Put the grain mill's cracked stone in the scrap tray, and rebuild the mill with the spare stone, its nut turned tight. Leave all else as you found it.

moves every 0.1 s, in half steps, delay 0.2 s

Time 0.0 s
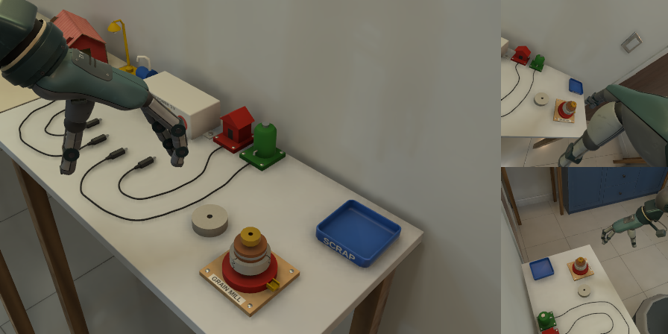C538 R466588362500600499597500525096t515488623i521606624m504606625e355518331

hold
B505500500
B518500500
B532500500
B537500499
B530500499
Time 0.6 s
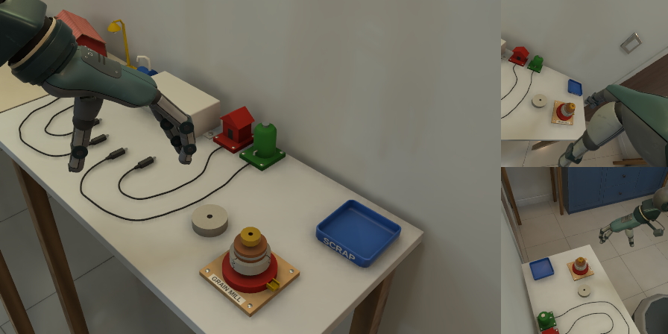C538 R471588363500600499597500525096t515488623i521606624m504606625e358518332

B515500500
hold
hold
hold
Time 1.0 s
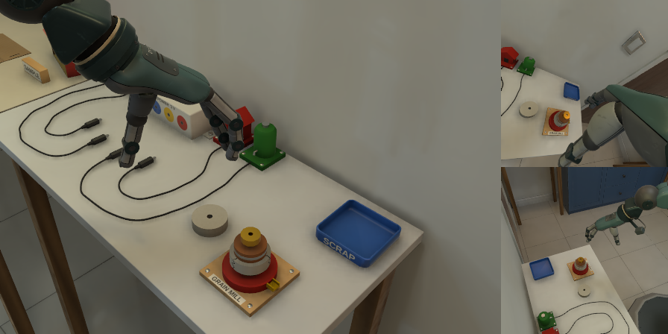C538 R482588366500600499597500525096t515488623i521606624m504606625e370518335

hold
hold
hold
hold
Ri501500500
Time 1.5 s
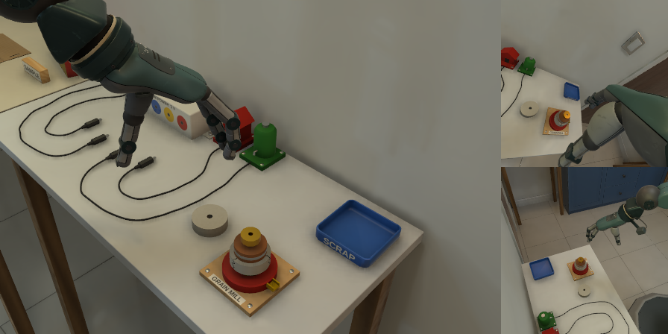C538 R481588366500600499597500525096t515488623i522605624m504606625e369518335

Ri502500500m501500500
Rm502500500
Rm502500500
Ri501500500
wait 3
R508512499508512499500t500510501i500486501m500489500
R515526500517522495500t500511501i500485501m500488500
R520534501521526494500t500514501i500488500m500488500
R519536499522526495500t500512500i500489500m500488500
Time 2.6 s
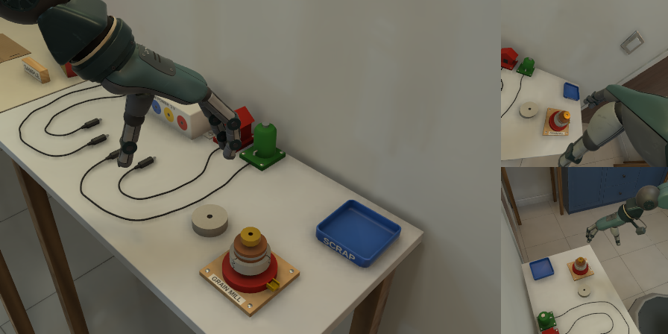C538 R482590366501600503598498519090t515494624i524596626m506600625e370518335

R522538500522526495500t500512500i500488500m500488500
R523540499524526495500t500511500i500489500m500488500
R523544499524526495500t500511500i500489500m500488500
R526548500524524495500t500510500i500495500m500489500
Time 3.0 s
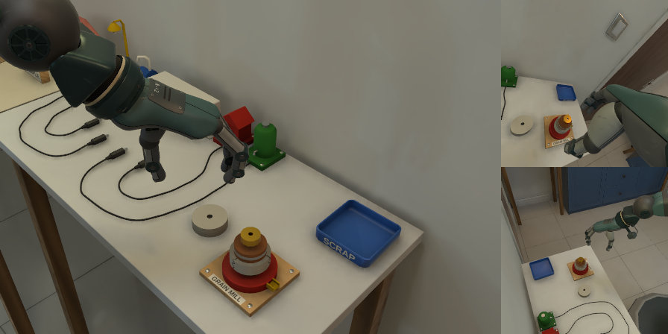C538 R486597367506598517600494501063t515507624i524583626m506587625e373519335

R533558502523524493500t500508500i500495500m500495500
R535566501521522494500t500503500m500497500
R529560501516514496500t500499500i500499500
R522546502508508499500t500506499i500496499m500495499
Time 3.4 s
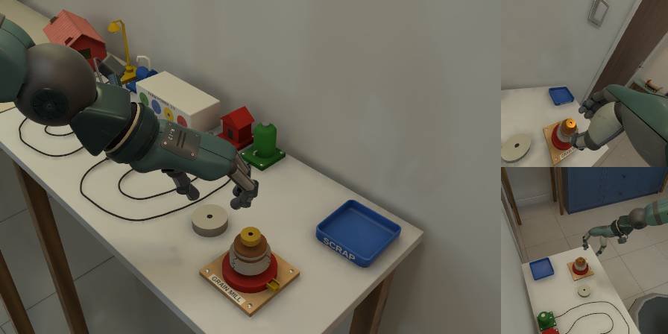C538 R493607368515593532598491481039t515519625i524574626m506574625e380520337

R513526501504504498500t500501500i500499500m500499500
R508512499t500501500i500501500
R502504499i500502500
Ri500501500
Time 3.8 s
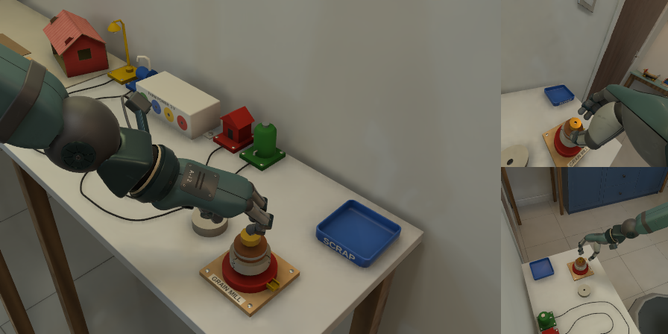C538 R498617368519590539596492473032t515523624i524570625m506570625e389522338

hold
hold
R515510505
R527522508t500501500
R525532507t501510498i500496499m500495498
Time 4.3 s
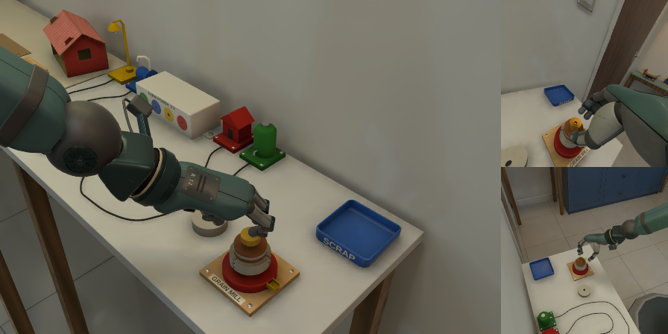C538 R498618368519590539596491473035t515522624i524572625m506572625e390523339

R512532504500500500500t500505500i500496500m500495500
R503524501t500504500i500496500
R500514500t499496501i500497501m500497501
Ri500496500m500495500
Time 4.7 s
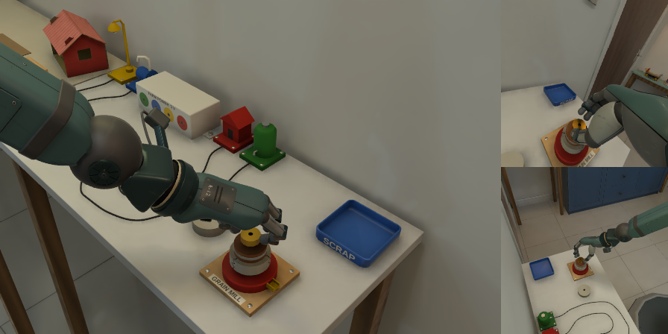C538 R503624370519590539596491473026t516528624i524569625m506568624e396525340

R499502498498498501500i500495500
R500502500488490503500t501519495i499492498m500492497
R502500504478480505500t504537485i498484494m499484492
R502500504474474504500t506547475i496477490m499478488
